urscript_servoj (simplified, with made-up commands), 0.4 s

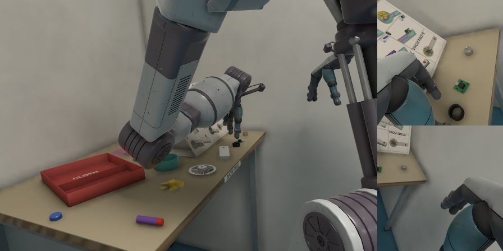R joints 11 34 10 138 32 -93 19, 496 -339 188, 0 0 -100, 100 0 0, 119, tips 21 -14 152, 30 130 154, 6 130 155. L joints 47 19 -52 107 7 -88 54, 651 -32 66, 0 -1 -100, -100 0 0, 29, tips 22 -24 153, 22 -92 154, 8 -55 93. Torso joints 524. Base. Camera -432 378 358, 96 -20 -21, -22 -97 -8
right: servoj([0.1887, 0.6007, 0.1679, 2.4046, 0.5515, -1.6183, 0.3324])
right: rq_move(0)
right: set_thumb([0.021, -0.014, 0.152])
right: set_index([0.030, 0.130, 0.154])
right: set_middle([0.006, 0.130, 0.155])
left: servoj([0.8271, 0.3391, -0.9091, 1.8692, 0.1195, -1.5300, 0.9496])
left: rq_move(192)
left: set_thumb([0.022, -0.024, 0.153])
left: set_index([0.022, -0.092, 0.154])
left: set_middle([0.008, -0.055, 0.093])
set_torso([0.524])
set_base([0.000, 0.000, 0.0000])

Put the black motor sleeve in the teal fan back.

right: servoj([0.1886, 0.6006, 0.1678, 2.4055, 0.5512, -1.6188, 0.3328])
left: servoj([0.8157, 0.3182, -0.9202, 1.7981, 0.0947, -1.4680, 0.9518])
left: rq_move(193)
left: set_thumb([0.021, -0.024, 0.153])
left: set_index([0.021, -0.092, 0.154])
set_base([0.000, 0.000, 0.0002])
